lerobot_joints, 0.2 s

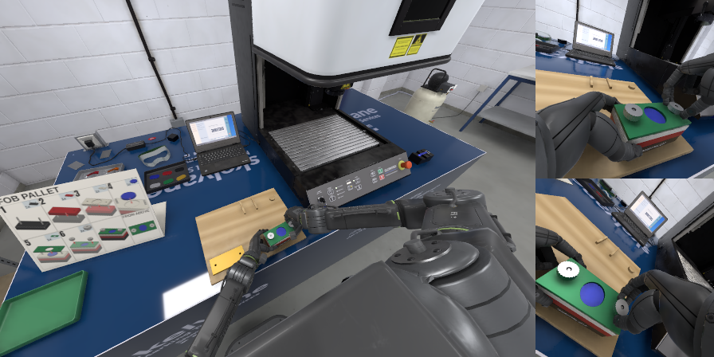R joints 23 69 -68 120 8 -51 78, 396 -275 81, 0 0 -100, 100 -1 0, 20, tips 10 23 104, 21 55 105, 5 55 105, -8 35 48, -18 34 44. L joints 3 -1 -49 77 0 -15 70, 390 -182 40, 0 -84 -55, -100 0 0, 51, tips 13 -9 104, 20 -73 105, 4 -72 105, -8 -36 48, -19 -35 43. Torso joints 913. Base. Head -26 47. Camera 125 -38 723, 61 -30 -73, -44 -90 0
{"right_j1.pos": 22.7, "right_j2.pos": 68.9, "right_j3.pos": -67.9, "right_j4.pos": 120.1, "right_j5.pos": 7.8, "right_j6.pos": -51.2, "right_j7.pos": 77.5, "right_grip.pos": 25, "right_thumb_x.pos": 10.1, "right_thumb_y.pos": 22.6, "right_thumb_z.pos": 104.2, "right_index_x.pos": 20.7, "right_index_y.pos": 55.5, "right_index_z.pos": 104.6, "right_middle_x.pos": 5.0, "right_middle_y.pos": 55.5, "right_middle_z.pos": 105.2, "right_ring_x.pos": -8.4, "right_ring_y.pos": 34.9, "right_ring_z.pos": 47.7, "right_little_x.pos": -18.5, "right_little_y.pos": 34.2, "right_little_z.pos": 43.6, "left_j1.pos": 2.6, "left_j2.pos": -0.9, "left_j3.pos": -48.7, "left_j4.pos": 77.3, "left_j5.pos": 0.1, "left_j6.pos": -15.4, "left_j7.pos": 70.2, "left_grip.pos": 64, "left_thumb_x.pos": 12.7, "left_thumb_y.pos": -8.7, "left_thumb_z.pos": 104.4, "left_index_x.pos": 19.5, "left_index_y.pos": -73.1, "left_index_z.pos": 105.2, "left_middle_x.pos": 4.3, "left_middle_y.pos": -72.4, "left_middle_z.pos": 104.8, "left_ring_x.pos": -8.4, "left_ring_y.pos": -35.5, "left_ring_z.pos": 47.9, "left_little_x.pos": -18.6, "left_little_y.pos": -35.1, "left_little_z.pos": 43.4, "t1.pos": 913.4, "forward.pos": 0.0, "left.pos": 0.0, "turn_left.pos": 0.0, "pan.pos": -26.0, "tilt.pos": 47.0}

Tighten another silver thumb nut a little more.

{"right_j1.pos": 24.2, "right_j2.pos": 70.7, "right_j3.pos": -69.4, "right_j4.pos": 119.1, "right_j5.pos": 10.5, "right_j6.pos": -44.0, "right_j7.pos": 70.3, "right_grip.pos": 29, "right_thumb_x.pos": 10.7, "right_thumb_y.pos": 20.1, "right_thumb_z.pos": 104.2, "right_index_x.pos": 20.7, "right_index_y.pos": 56.9, "right_index_z.pos": 104.7, "right_middle_x.pos": 4.9, "right_middle_y.pos": 57.2, "right_middle_z.pos": 104.7, "right_ring_x.pos": -8.5, "right_ring_y.pos": 34.8, "right_ring_z.pos": 47.8, "right_little_x.pos": -17.8, "right_little_y.pos": 34.0, "right_little_z.pos": 43.7, "left_j1.pos": 2.6, "left_j2.pos": -0.7, "left_j3.pos": -48.8, "left_j4.pos": 77.5, "left_j5.pos": 0.2, "left_j6.pos": -15.5, "left_j7.pos": 70.1, "left_grip.pos": 46, "left_thumb_x.pos": 14.7, "left_thumb_y.pos": -42.2, "left_thumb_z.pos": 95.9, "left_index_x.pos": 18.6, "left_index_y.pos": -54.1, "left_index_z.pos": 103.7, "left_middle_x.pos": 5.4, "left_middle_y.pos": -53.4, "left_middle_z.pos": 100.9, "left_ring_x.pos": -8.4, "left_ring_y.pos": -36.6, "left_ring_z.pos": 46.8, "left_little_x.pos": -18.6, "left_little_y.pos": -35.1, "left_little_z.pos": 42.4, "t1.pos": 913.5, "forward.pos": 0.0, "left.pos": 0.1, "turn_left.pos": 0.0, "pan.pos": -26.0, "tilt.pos": 47.0}
